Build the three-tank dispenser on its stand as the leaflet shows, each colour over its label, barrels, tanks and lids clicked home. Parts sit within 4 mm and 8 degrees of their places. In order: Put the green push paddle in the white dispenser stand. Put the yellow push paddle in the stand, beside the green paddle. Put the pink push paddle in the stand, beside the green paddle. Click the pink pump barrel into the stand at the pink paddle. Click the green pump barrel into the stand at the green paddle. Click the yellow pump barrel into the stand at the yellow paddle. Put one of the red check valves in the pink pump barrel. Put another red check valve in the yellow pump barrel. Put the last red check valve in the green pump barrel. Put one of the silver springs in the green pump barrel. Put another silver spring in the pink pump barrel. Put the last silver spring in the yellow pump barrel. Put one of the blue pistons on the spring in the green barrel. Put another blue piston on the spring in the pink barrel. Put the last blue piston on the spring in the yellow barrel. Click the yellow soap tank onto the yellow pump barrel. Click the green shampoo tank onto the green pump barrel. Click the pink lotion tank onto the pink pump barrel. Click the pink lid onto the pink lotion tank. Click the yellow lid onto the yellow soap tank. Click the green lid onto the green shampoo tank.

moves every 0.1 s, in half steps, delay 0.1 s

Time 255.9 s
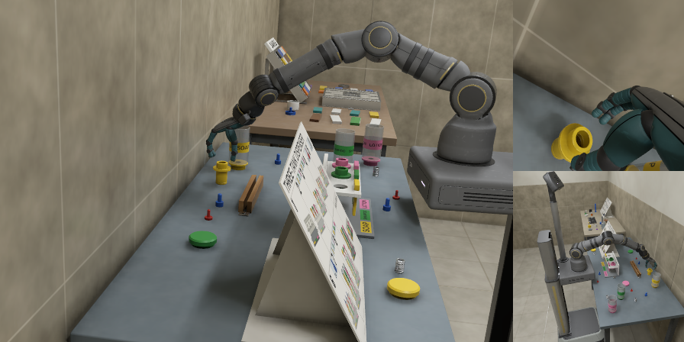C517 R484610662500600500412500547052t512507605i520571605m505571605e579529653

hold
hold
R500512500t500502500i500497500m500497500
R500526500t500504500i500495500m500495500
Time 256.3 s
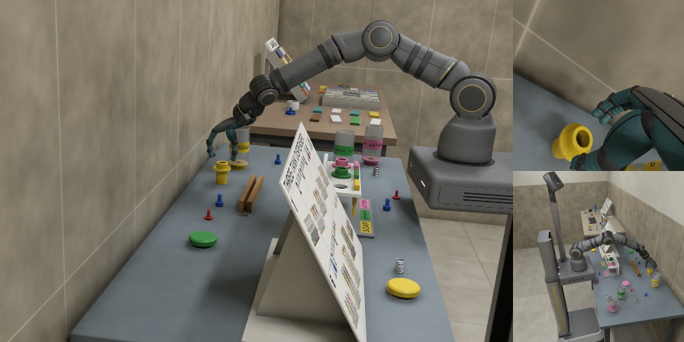C517 R484610662500600500412500547052t512507605i520571605m505571605e579529653

R500530500m500495500
R500526500t500503500i500495500m500495500
R500516500t500504500i500495500m500495500
Rt500504500i500495500m500495500
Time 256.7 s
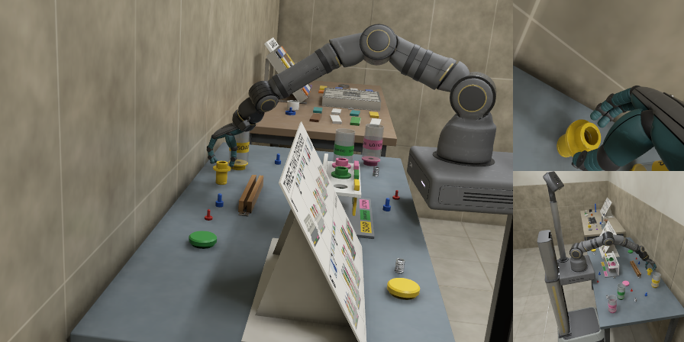C517 R484615662500600500412500547042t512511605i520565605m505565605e578531652

Rt500504500i500494500m500495500
Rt500504500i500494500m500495500
Rt500505500i500494500m500495500
Rt500505500i500494500m500495500
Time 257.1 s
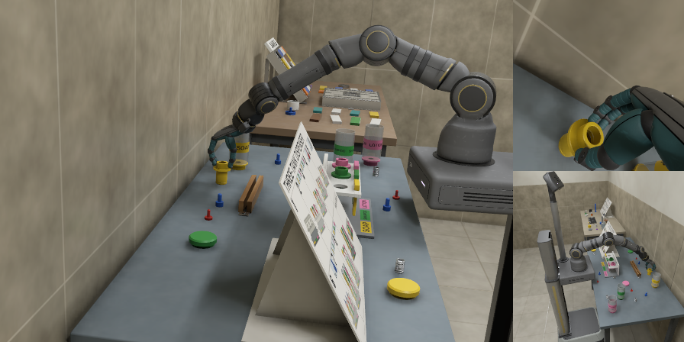C517 R484615662500600500412500547031t513515605i520558606m505559605e577531652

Rt500506500i500494500m500495500
R502494499t500502500i500498500m500499500
R506472495500502500500t501509498i499496499m500497499
R514448487500504500500t502517495i498493497m500493497e520460500
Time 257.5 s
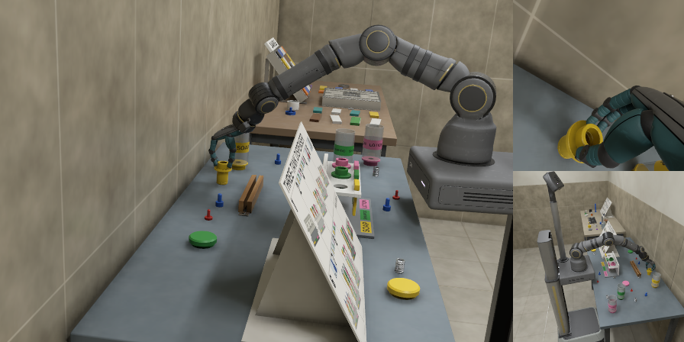C517 R484615662500600500412500547026t512517605i521555606m505557606e577531652

R538434463500510500500t502523493i498490496m500490496e531432486
R563434441500514500500t502521494i498489496e542412466
R583440421500520500500t501521494i498488496m499489495e548406447
R592446412500522500500
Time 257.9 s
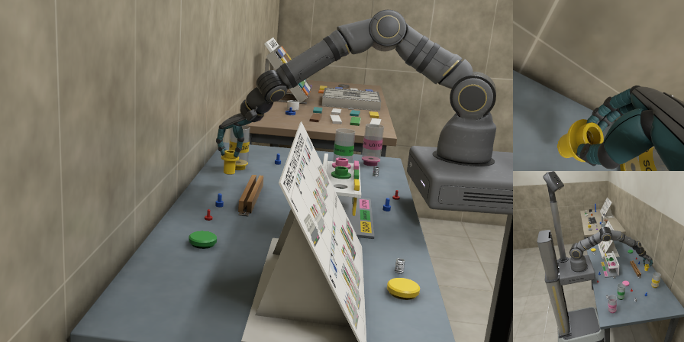C517 R490605655500600500414500552023t513520604i520555605m506556605e582522650

R595450409499526498500
R596452408499526498500
R596454408499528498500
R596454408501530497500
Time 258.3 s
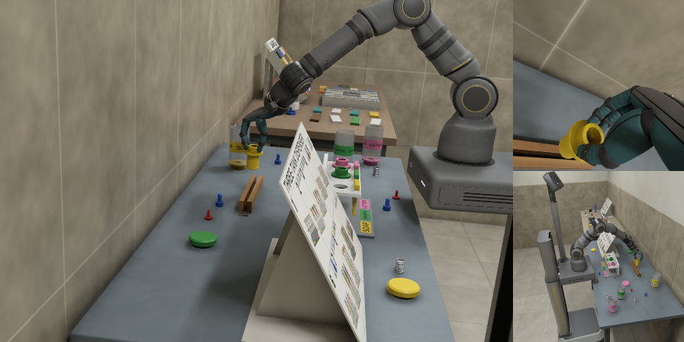C517 R506597640499600500423499563023t513519604i520554605m504555605e591508640

R596454408501530497500
R596452406501530497500
R596452408499530498500
R596452408499530498500
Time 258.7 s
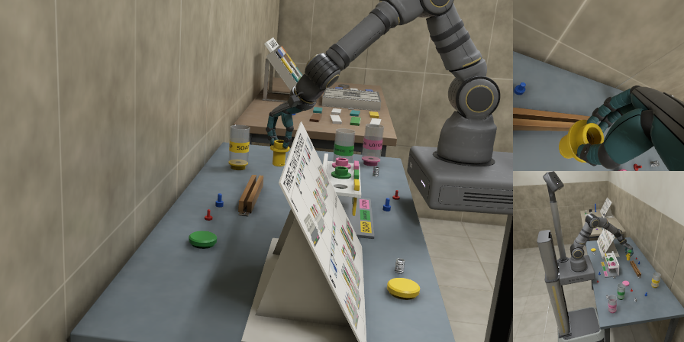C517 R521589625499600500434499575023t512519604i520554605m504555605e601500632

R596454408499530498500
R596454406501528497500
R597458405501528497500
R597468405501526497500
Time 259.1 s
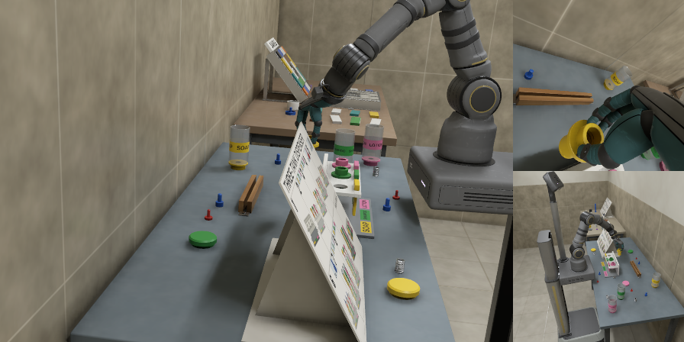C517 R537581609499600500448499585023t512519604i520554605m504555605e609496628

R590496413499522498500
R577524423499520498500
R553552447499514498500
R531564471499510498500e459522481
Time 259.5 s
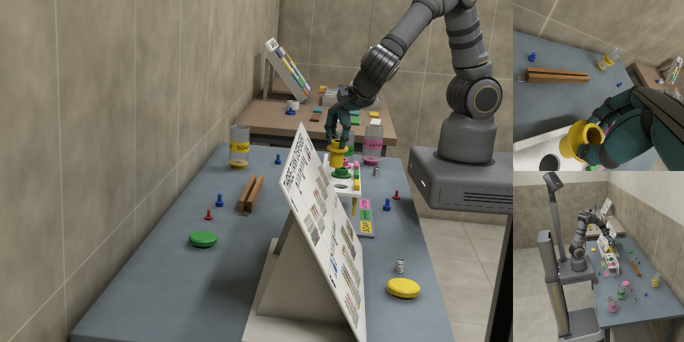C517 R552581595499600500459500591023t512519605i520554605m504555605e612495623

R513552490499506498500
hold
Rm501490497
hold
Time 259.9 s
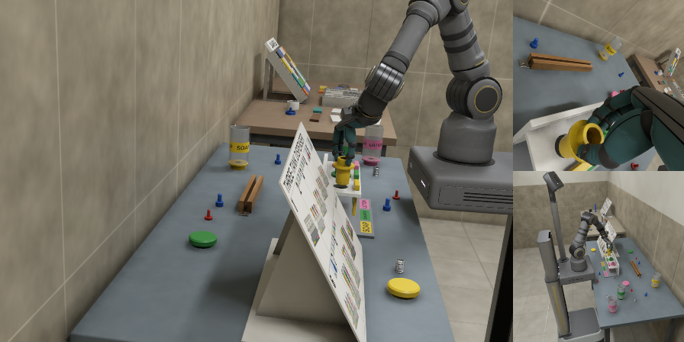C517 R554589593500600500462500593023t512519605i520554605m504555605e606498621

hold
hold
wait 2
R497498503
hold
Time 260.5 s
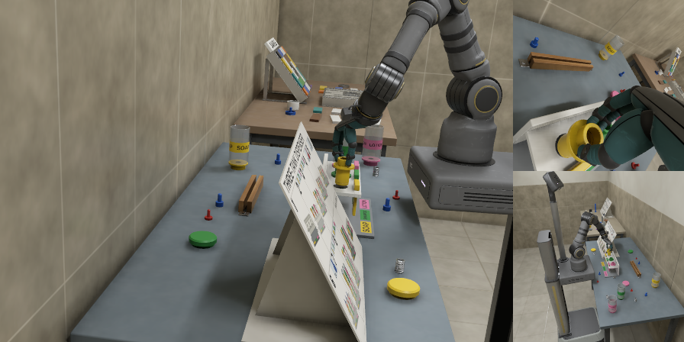C517 R554589593500600500462500593023t512519604i520554605m506556605e606498621

hold
R499500503
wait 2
R499500503
R497500503500500496500
R495504504499500494500
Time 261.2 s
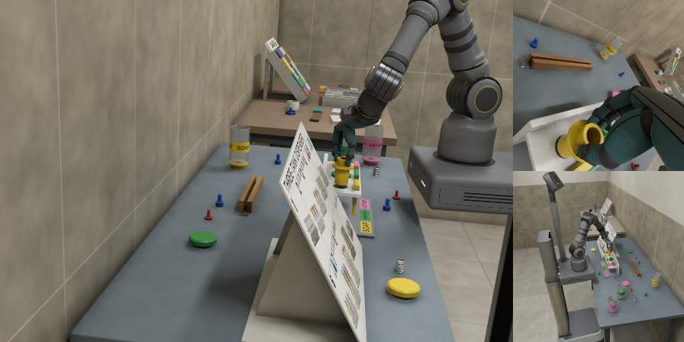C517 R554589593500600500462500593023t512519604i520554605m506556605e606498621

R497506503
R497508503
R499508503
R499510503
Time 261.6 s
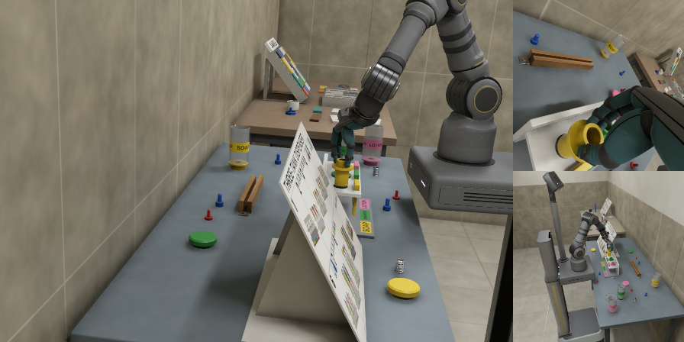C517 R554590593503600500462501593023t512519604i520554605m506556605e605498621

R499510503
R501508502
hold
R501502502
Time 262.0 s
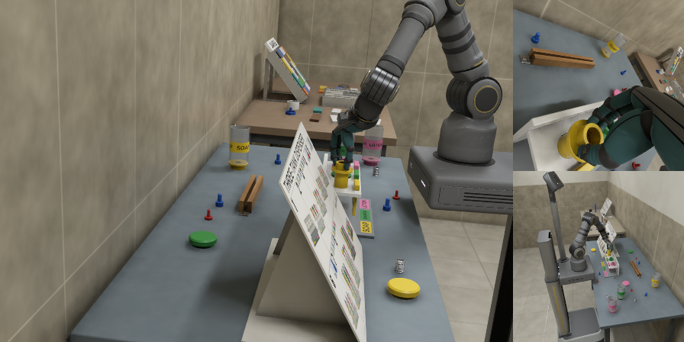C517 R554592593503600500462501593023t512519604i520554605m506556605e604499621

hold
hold
R498516501
R498534501
R498544501
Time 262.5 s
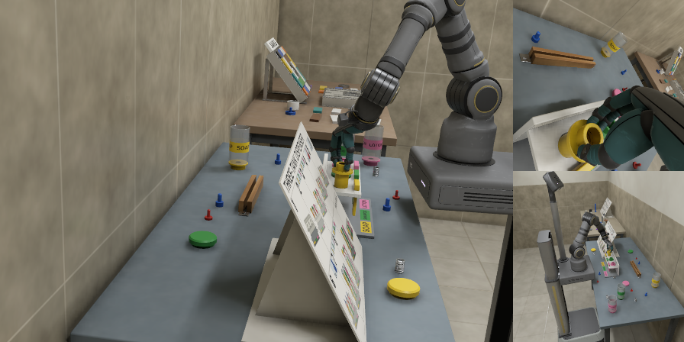C517 R554592593503600500462501593023t512519604i520554605m506556605e604499621

R499544503
R499538503t503522494i498489497m499489495
R499530503
R499524503
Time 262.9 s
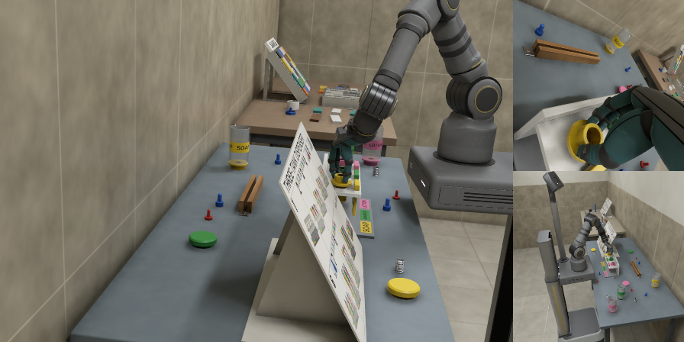C517 R554600593503600500462501593023t512519605i520554605m506556605e600502619

R501522502500500500500
hold
hold
R501510502
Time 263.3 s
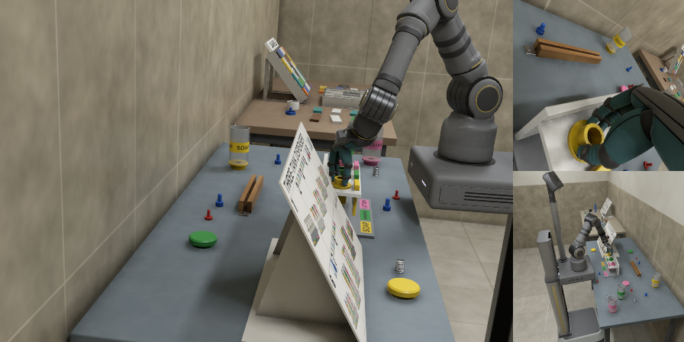C517 R554601593502600500462501593023t512519605i520553605m505555605e599502618

R501502502
R501498502
R501494502
hold
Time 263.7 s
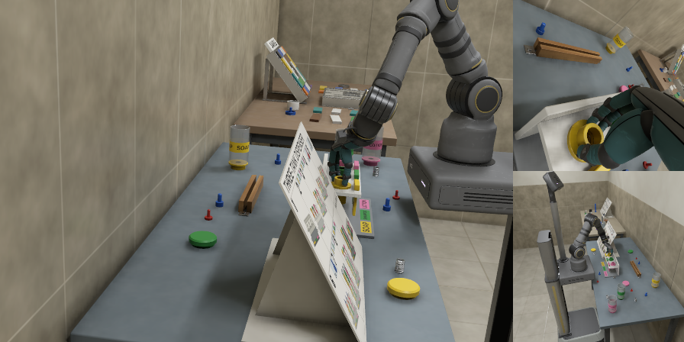C517 R554601593502600500462501593023t512519605i520554605m505555605e600502618

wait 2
Rt501511497i499494498m500495498
R499500503t500499500i500499500m500499500
Ri500501500m500501500
Rt500499500i500502500m500501500
R500500500t500499500i500503500m500502500
R500496500t500498500i500503500m500503500
R500482500t500493500i500510500m500509500
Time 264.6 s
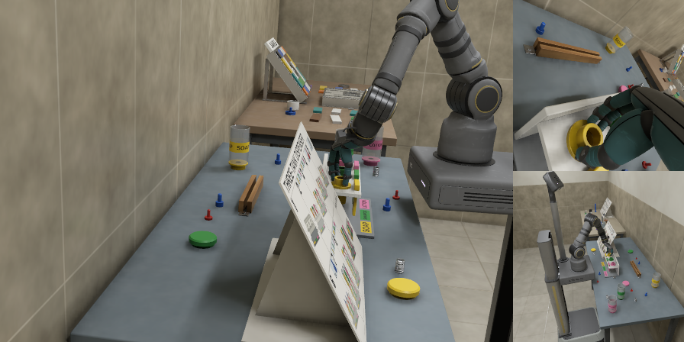C517 R554600593503600500462501593029t512516605i520557606m505558605e600502618

R501468502t500495500
R499458503t500498500i500506500m500505500
R499458503
R499470503
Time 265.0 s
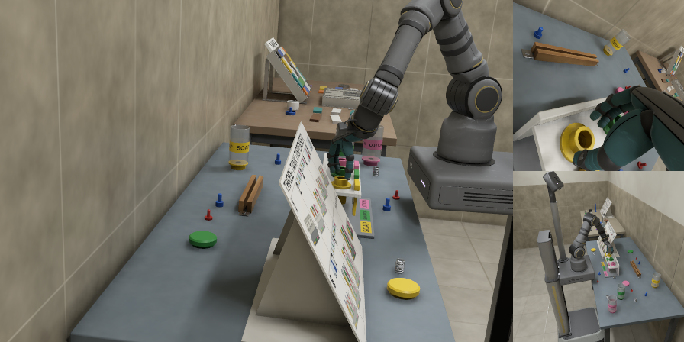C517 R554596593503600500462501593041t512512605i520566606m505566605e602501619

hold
Rt500501500
R500498500
hold
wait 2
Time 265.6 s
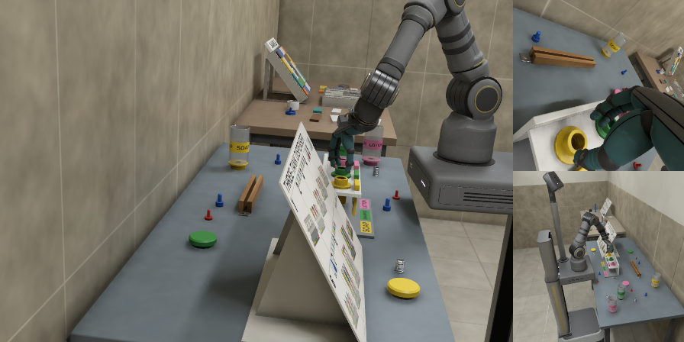C517 R554593593503600500462501593040t512513605i520566606m505566605e604499620

hold
Rt500497500i499504500m500496498
Rt500490501i497511501m499483489
Rt500482500i495519500m499476476
Rt501480499i494519498m500477465
Rt500486498i495512497m501488470
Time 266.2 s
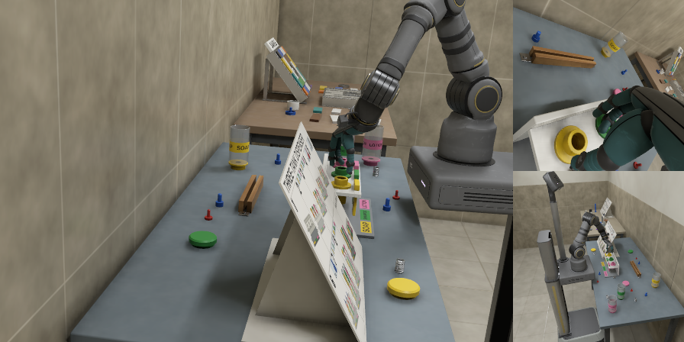C517 R554593593503600500462501593047t512504606i518577607m504549594e604499620

Rm501495482
Rt500497499m500499493
Rm500499497
R497496503t500506501i500497501m500500498
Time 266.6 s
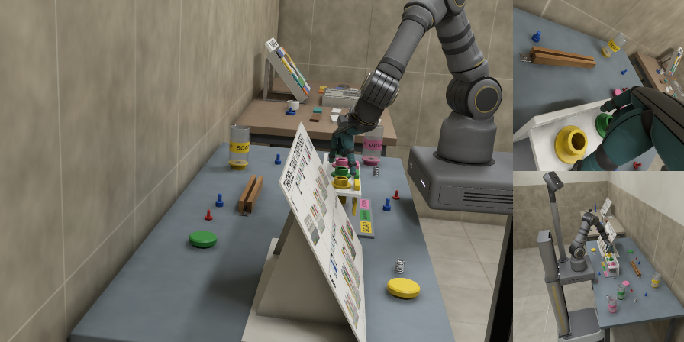C517 R554593593503600500462501593060t513490603i513589604m505537564e604499620

R496476511t500512501i500492501
R491456524t500515501i500489501
R482456557t500512500i500488500
R470472593t500511500i500488500
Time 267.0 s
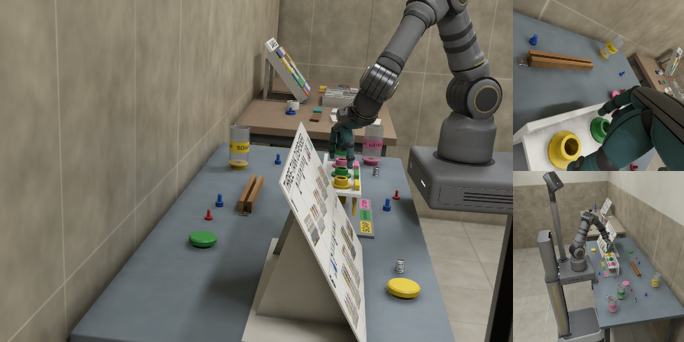C517 R553589595503600500462501593043t513503605i513579605m505537562e606498621

R462496619t500513500i500487500
R456514630501500502500t500513500i500487500
R457526634t500507500
R460532635t500503499
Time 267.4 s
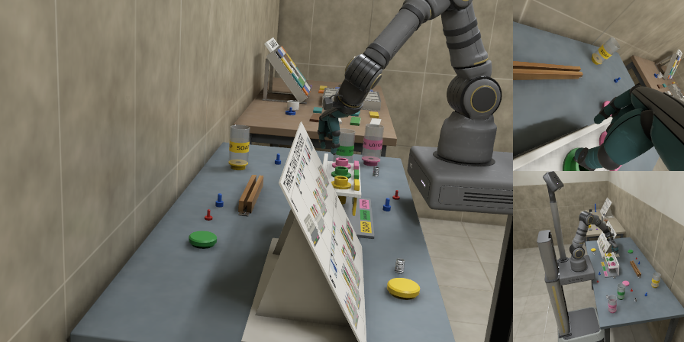C517 R547588614502600500462501593021t513517605i513564605m505537562e610495627

R465534637t500499500i500499500
R470536637t500501500i500498500
R477536638t500507499i500492499m500500499
R484536639501500502500t500501500i500499500m500500501
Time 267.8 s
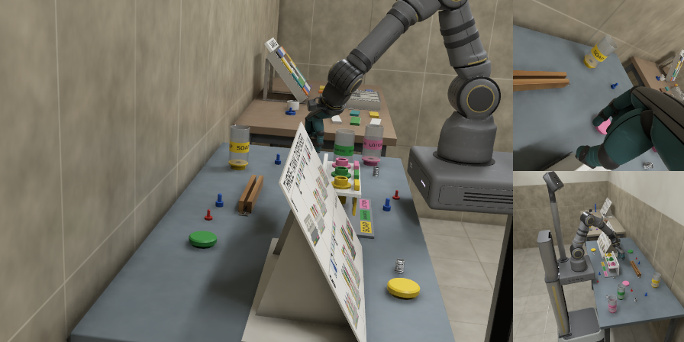C517 R541594636502600500462501593018t513518604i513560605m505537562e609495631

R493536639t500504499i500497499m500500501e485508540
R498536640t501510498i501491498m500500498
R506536638t500502500i500498500m500500499
R512536637499500503500t500507499i500493499m500500498
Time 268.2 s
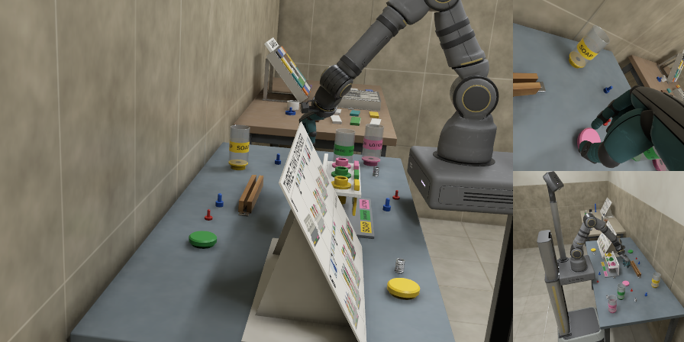C517 R539600659502600500462501593007t513526603i514553604m505537561e606497637

R516536638t499494501i499506501m500500501
R518540637i499505501
R519546634501500502500
R519556623m500500501
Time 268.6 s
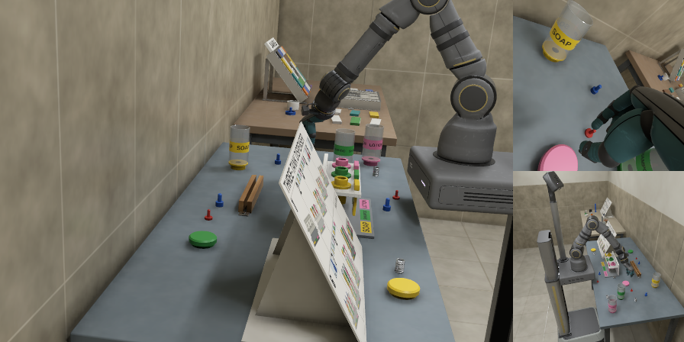C517 R542606682501600499462501593012t512522604i513557605m505537562e603499644

R514564595
R508566562e458542534
R503550531
hold
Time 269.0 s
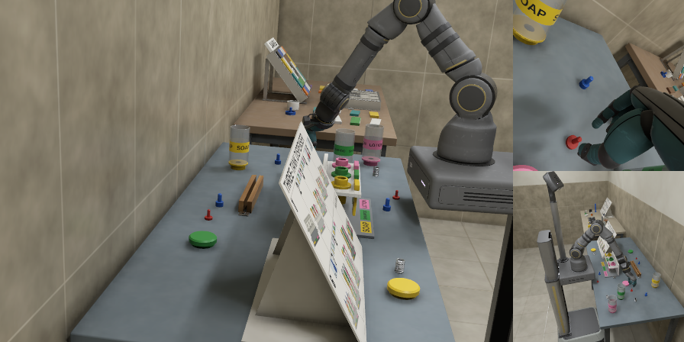C517 R544617697501600500462501593014t512521604i513558605m505536562e597505651

hold
hold
hold
R500500500
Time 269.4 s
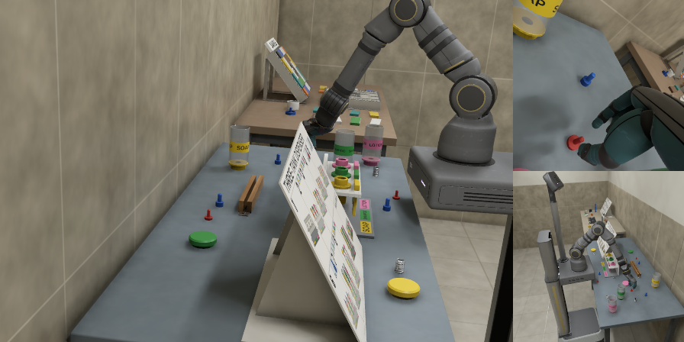C517 R544619698500600500462500593014t512521604i513558605m505536562e595507652

hold
R500506500t500504500i500495500
R501518502
R499526503i500495500
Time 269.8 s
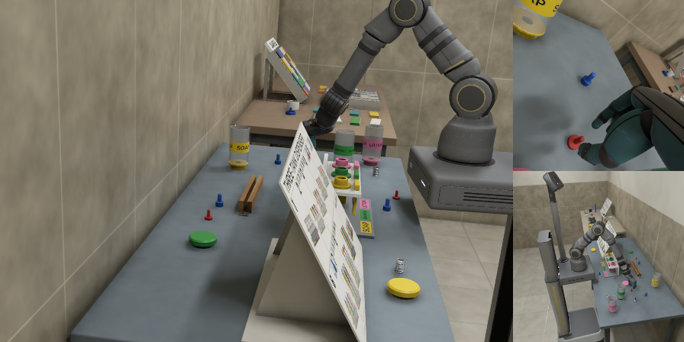C517 R544620698500600500462500593012t512522604i513556605m505536562e595508652

R499526503t500503500i500495500
R498518501t500503500i500495500
R500510500i500495500
Rt500503500i501495500
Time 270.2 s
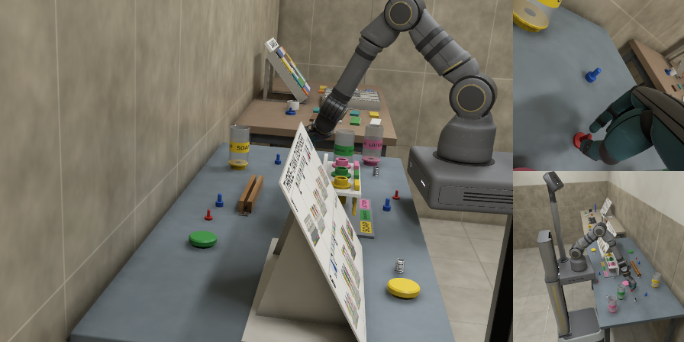C517 R544623698500600500462500593005t512526604i513550606m505536562e592510653

Rt500503500i501495500
Rt500503501i501494500
Rt500504500
Rt500502500i500497499
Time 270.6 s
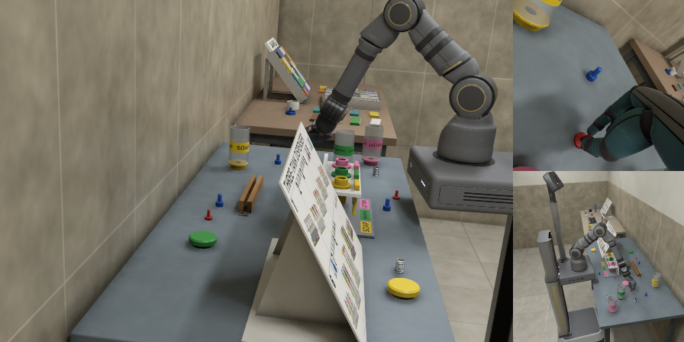C517 R544624698500600500462500593000t513528605i514545606m505536562e592510653

Rt501504498i501496498m500500498
Rt501505498i501495498m500500497
Rt501506498i501494498
R500484496m500500497
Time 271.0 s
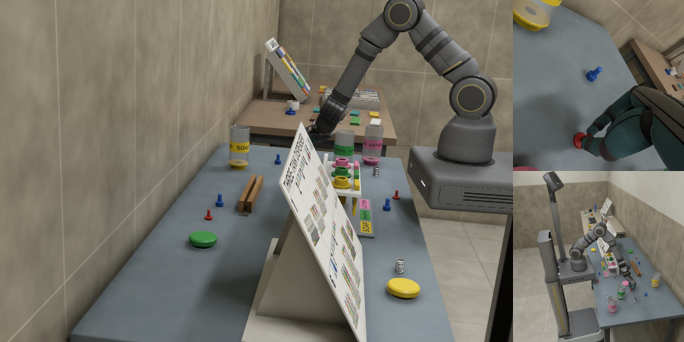C517 R544624698500600500462500593000t513529604i514545605m505537560e592510653

R501456488
R507434466
R516424433
R524426403500500500500
